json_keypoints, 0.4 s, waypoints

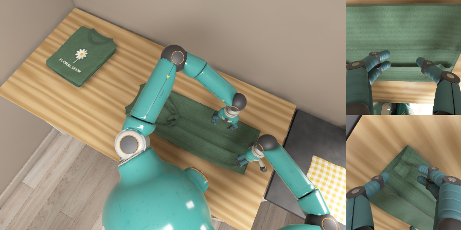R 430 -60 887, -5 -1 -100, -95 30 4, 54, tips 0 -36 146, 12 35 147, -12 35 147. L 451 132 908, -5 0 -100, 36 -93 -2, 50, tips 0 34 145, 12 -33 147, -12 -33 147. Base. Camera 21 -25 1958, 24 30 -92, 79 -62 0
{"right": {"points": [435.8, -58.0, 1007.2, 465.0, -70.7, 885.8, 394.9, -48.5, 889.0], "thumb": [0.0, -36.0, 145.6], "index": [11.5, 34.7, 146.7], "middle": [-11.5, 34.7, 146.7]}, "left": {"points": [456.9, 131.4, 1027.8, 463.5, 99.1, 907.3, 438.2, 164.2, 908.7], "thumb": [0.0, 33.9, 145.3], "index": [11.5, -33.0, 146.8], "middle": [-11.5, -32.9, 147.0]}, "base": [0.0, 0.0, 0.000]}

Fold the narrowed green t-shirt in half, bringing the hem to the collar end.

{"right": {"points": [412.9, -59.0, 1004.7, 438.4, -84.9, 884.1, 382.0, -33.2, 885.3], "thumb": [0.0, -37.6, 145.5], "index": [11.5, 36.5, 146.7], "middle": [-11.5, 36.5, 146.8]}, "left": {"points": [536.1, 96.2, 1017.5, 546.6, 61.9, 897.2, 519.3, 130.6, 898.0], "thumb": [0.0, 37.4, 145.2], "index": [11.5, -35.4, 146.8], "middle": [-11.5, -36.1, 146.9]}, "base": [0.0, -0.1, 0.000]}
